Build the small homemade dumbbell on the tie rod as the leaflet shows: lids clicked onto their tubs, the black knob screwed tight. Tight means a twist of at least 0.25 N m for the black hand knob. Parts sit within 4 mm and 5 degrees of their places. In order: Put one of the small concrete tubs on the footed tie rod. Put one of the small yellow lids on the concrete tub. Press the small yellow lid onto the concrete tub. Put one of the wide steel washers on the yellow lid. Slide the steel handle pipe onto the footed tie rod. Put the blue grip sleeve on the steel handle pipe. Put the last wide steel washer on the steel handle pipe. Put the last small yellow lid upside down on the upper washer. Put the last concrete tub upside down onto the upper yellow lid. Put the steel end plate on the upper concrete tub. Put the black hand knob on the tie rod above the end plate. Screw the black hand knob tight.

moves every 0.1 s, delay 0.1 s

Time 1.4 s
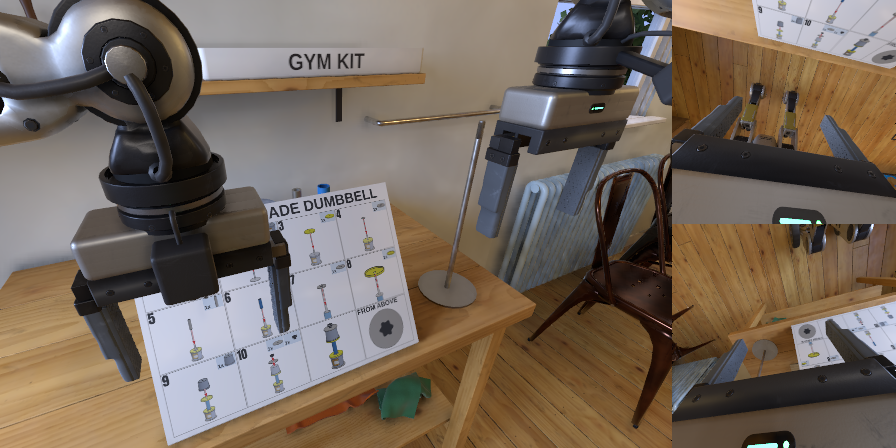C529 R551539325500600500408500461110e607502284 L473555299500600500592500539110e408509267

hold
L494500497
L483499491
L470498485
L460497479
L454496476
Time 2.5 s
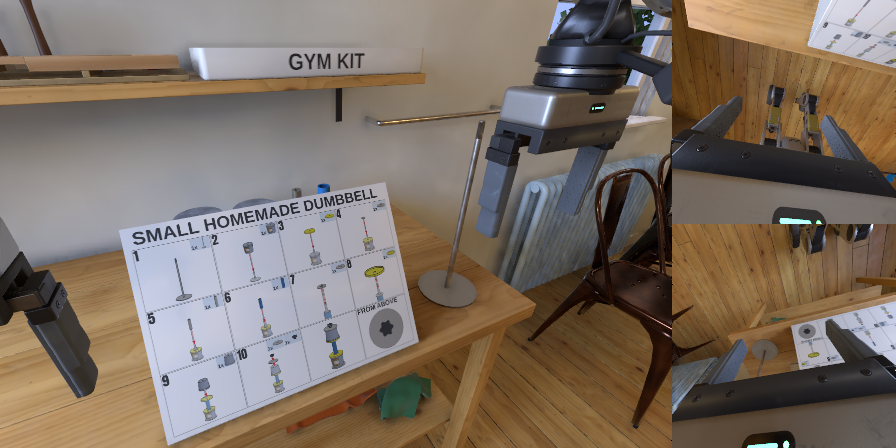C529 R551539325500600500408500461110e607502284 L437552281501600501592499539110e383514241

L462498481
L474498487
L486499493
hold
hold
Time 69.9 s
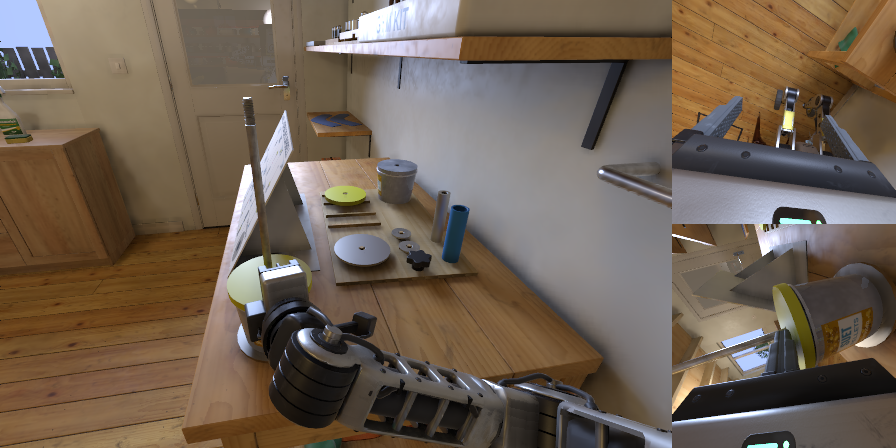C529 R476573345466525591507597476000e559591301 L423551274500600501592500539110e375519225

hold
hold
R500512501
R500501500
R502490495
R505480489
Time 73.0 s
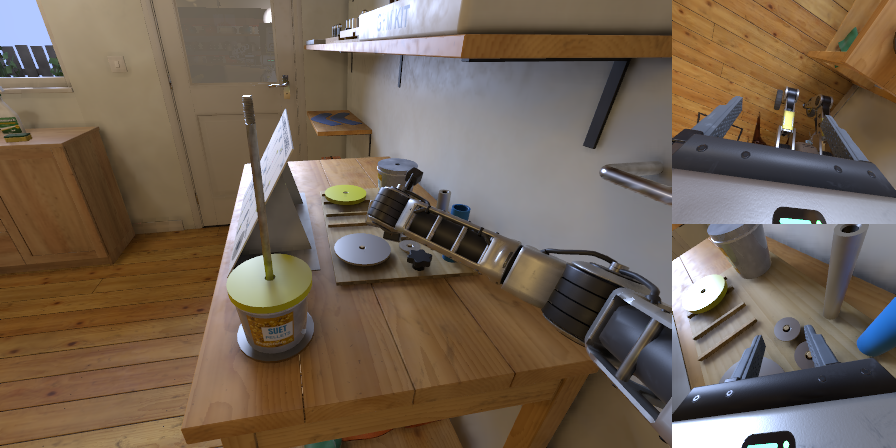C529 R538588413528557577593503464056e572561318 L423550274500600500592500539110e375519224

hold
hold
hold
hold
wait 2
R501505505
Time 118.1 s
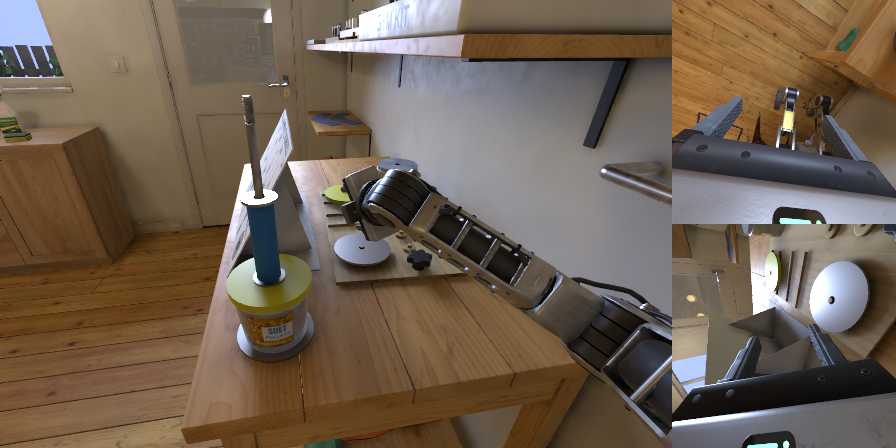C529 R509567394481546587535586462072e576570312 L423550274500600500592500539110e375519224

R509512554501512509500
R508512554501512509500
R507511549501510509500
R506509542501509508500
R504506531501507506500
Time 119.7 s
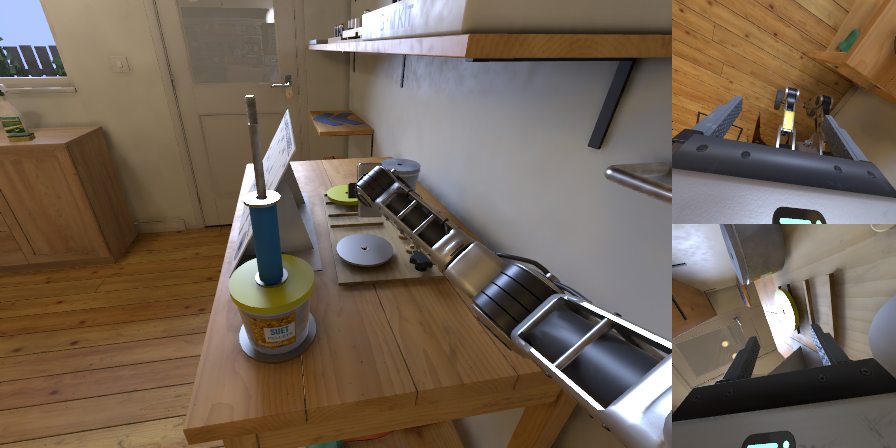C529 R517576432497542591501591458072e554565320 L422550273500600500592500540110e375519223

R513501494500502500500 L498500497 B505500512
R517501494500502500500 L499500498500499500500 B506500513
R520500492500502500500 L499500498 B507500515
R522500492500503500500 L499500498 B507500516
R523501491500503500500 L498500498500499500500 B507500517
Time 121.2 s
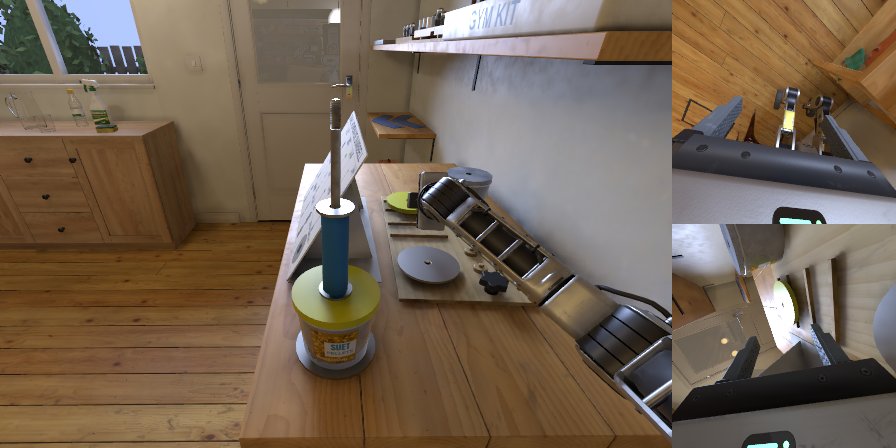C529 R550576418510542590495591458072e581571309 L422550272500600501591500541110e375519222

R511499497 L502500502500501500500
R508500497500501500500 L501500502500501500500
R508500497500501500500 L502500503500501500500
R506500498500501500500 B501500501
R503500499 L500500500 B501500503
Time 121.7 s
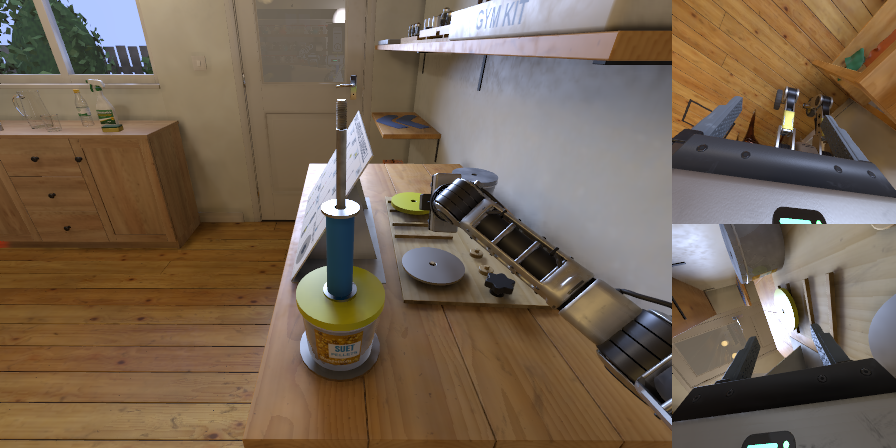C529 R556576416512543590494591458072e585570307 L423550273500600500592500540110e375519224

R502500499 L499500499 B502500504
R503500498 B502500504
R505500497500501500500 L499500499 B502500504
R507500496 B502500505
R508500496500501500500 B502500505
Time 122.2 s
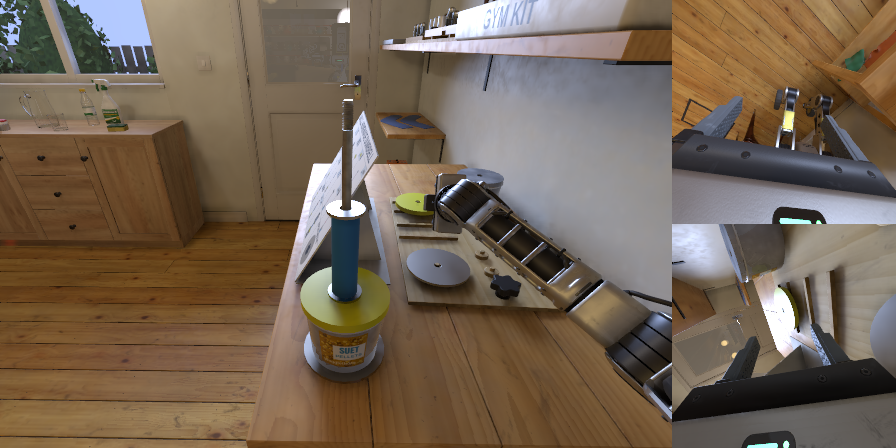C529 R558576415513542590494591458072e587570305 L422550273500600500592500540110e375519223

R507501496500501500500 L500500499 B503500506
R508500495 L500500499500499500500 B503500507
R509499495500501500500 L499500499 B503500507
R510500494500502500500 B503500507
R511501494 B504500508
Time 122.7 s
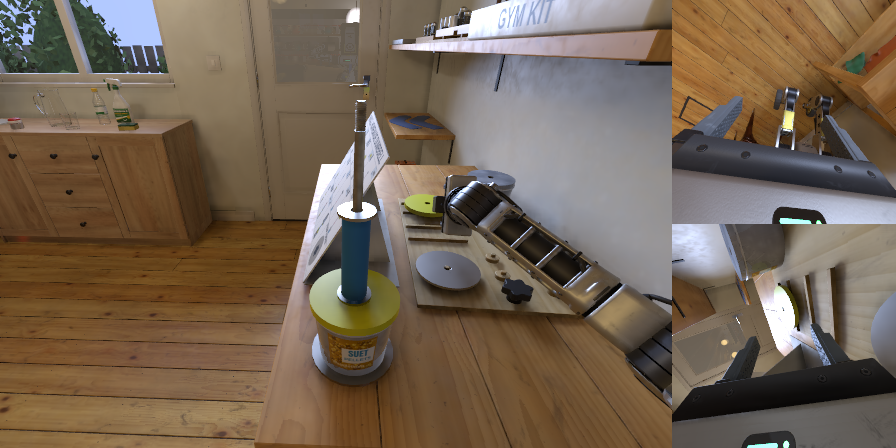C529 R562576413514542589493591458072e591570303 L422550273500600501591500540110e375519223

R512500494500501500500 B504500509
R512500494500502500500 L500500499 B504500509
R512499493 L500500499 B504500508
R513500492500502500500 B504500508
R513500492500502500500 B504500509
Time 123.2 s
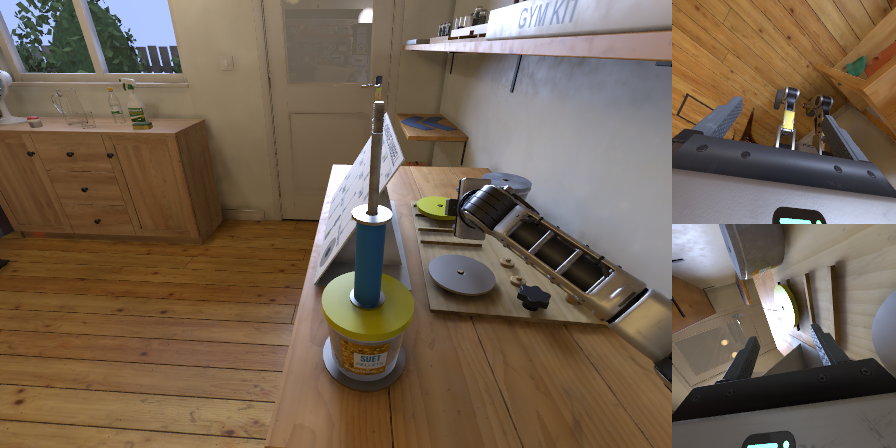C529 R569576409517542589492591458072e596568300 L422550272500600501591500540110e375519223

R513501492500502500500 B504500509
R512500493 L499500500 B504500509
R513500493500502500500 B504500509
R513500492 B504500509
R513500492500502500500 B503500508
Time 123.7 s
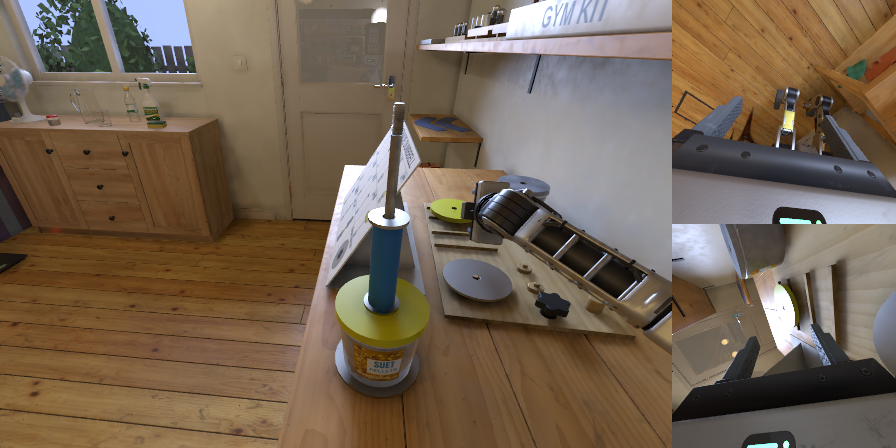C529 R576576405520542588491591459072e601566295 L422550272500600501591500540110e375519222

R513500492500502500500 B503500508
R512500492 L501500500 B503500508
R511500493500501500500 B504500508
R511500493500502500500 B504500507
R511500494500502500500 L500500501 B503500506
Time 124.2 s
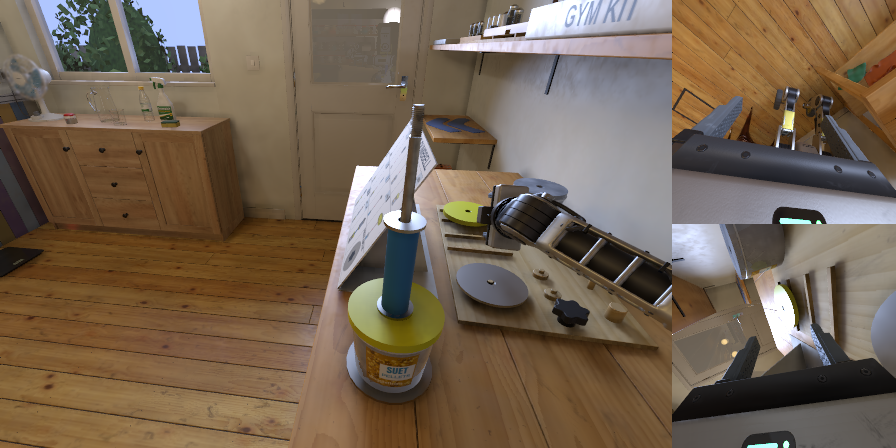C529 R582576400522542588489591459072e607562291 L422550272500600501591500540110e375519223

R510500494 B502500506
R509500494500501500500 B502500505
R508500494500502500500 L501500501 B502500505
R507500495 B502500504
R507500496 B502500504
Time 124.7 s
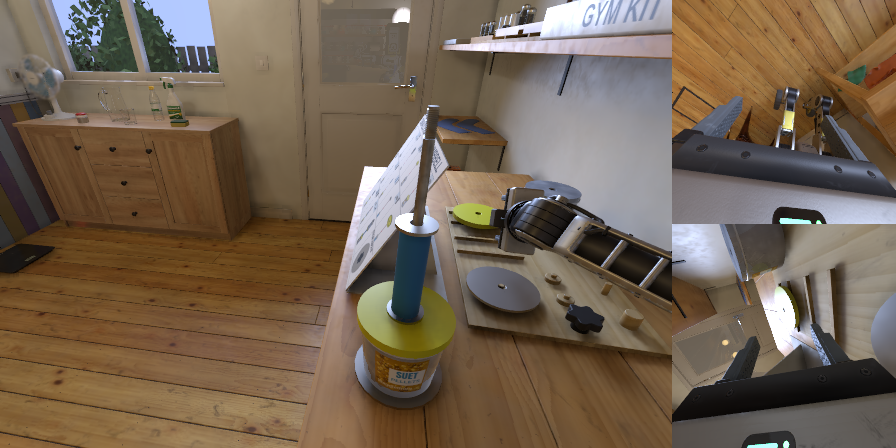C529 R587576397525542587488591460072e611558287 L422550273500600501592500540110e375519223

R506500497499501500500 L500500500500501500500
R505500497 L500500501 B501500502
R504500498 L501500501
R503500499 L501500501
R502499499
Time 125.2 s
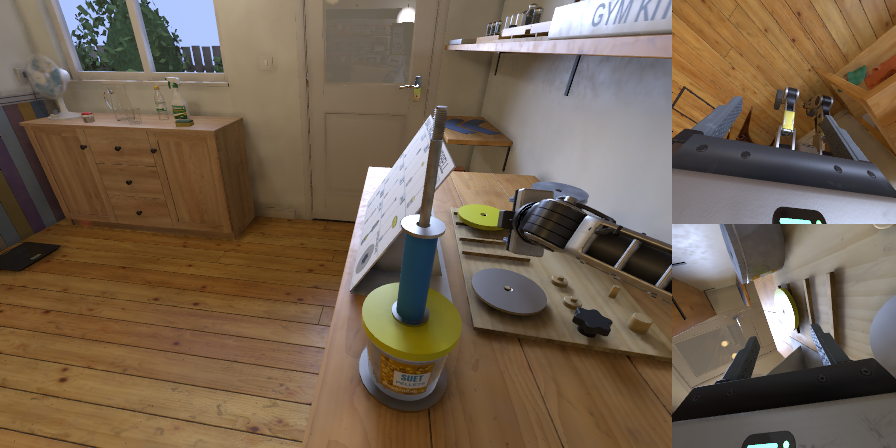C529 R590576395526543587488590459072e612555285 L422550273500600500592500539110e375519224

R502500498 L500500501
hold
R500500500
hold
R500500500500501500500
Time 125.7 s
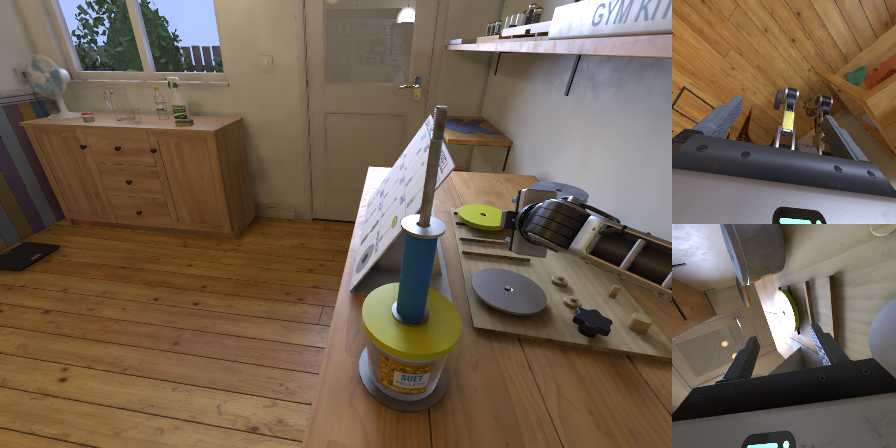C529 R591576395526543587488590459072e613554285 L423550274500600500592500539110e375519224

hold
hold
R502501509
R503502521
R505503534500501500500
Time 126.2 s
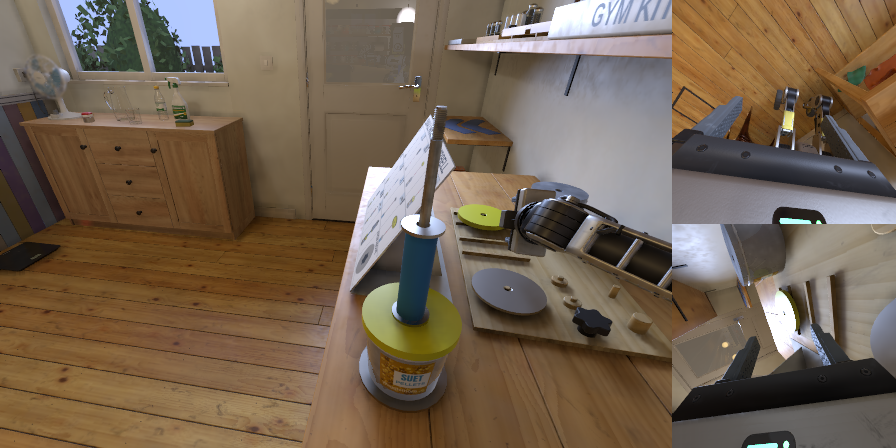C529 R591576396527543586487590459072e612555286 L423550274500600501592500539110e375519224

R506504544
R506505551500501500500
R506505554501501500500
R506504550501501500500
R505503542
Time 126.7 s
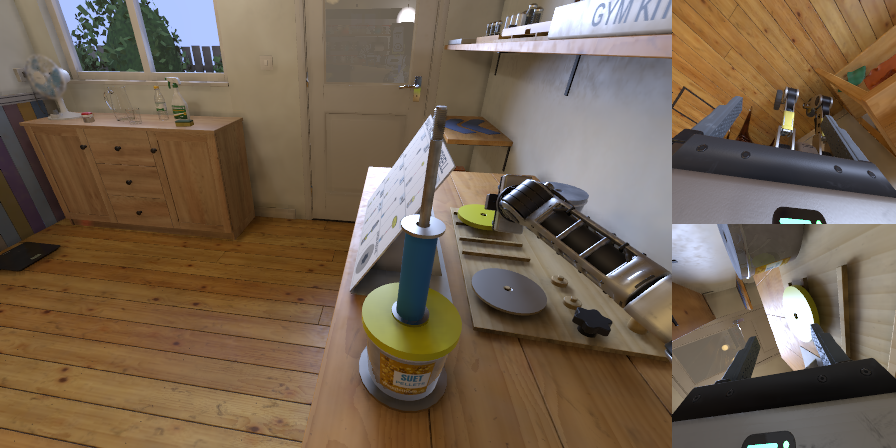C529 R595578420528543586486590460072e594565303 L423550274500600501592500539110e375519224

R503502529
R502502518500501499500
R502501509
hold
hold
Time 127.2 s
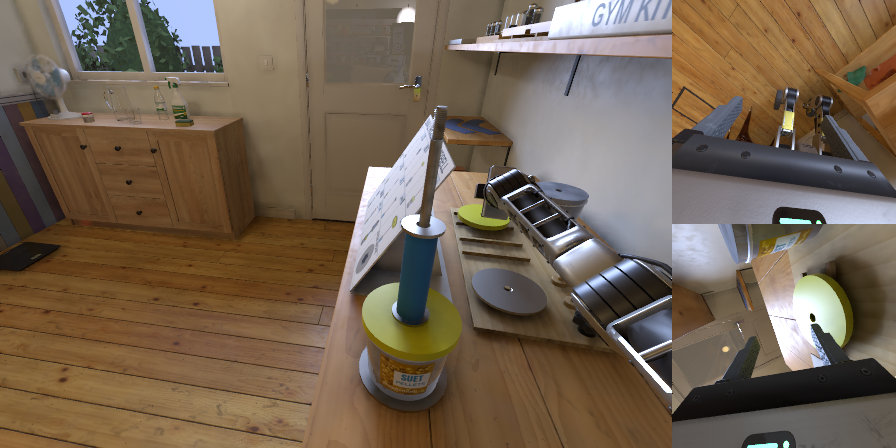C529 R596579435530542586487591460072e579560315 L423550274500600501592500539110e375519224

hold
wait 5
R501501499
hold
hold
hold
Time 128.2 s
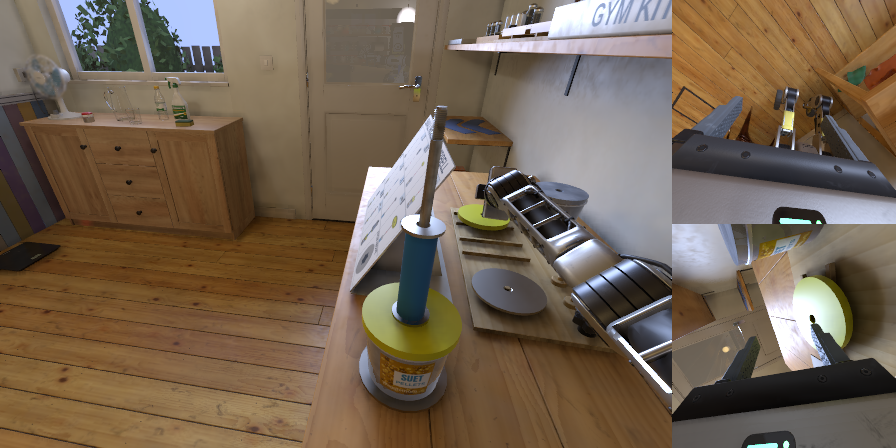C529 R597579434530542586487591460072e579560315 L423550274500600500592500539110e375519224

R501503502504500499500
R501506503507500498500
R501508504508500498500
R501508504508499498500
R500509502506499498500
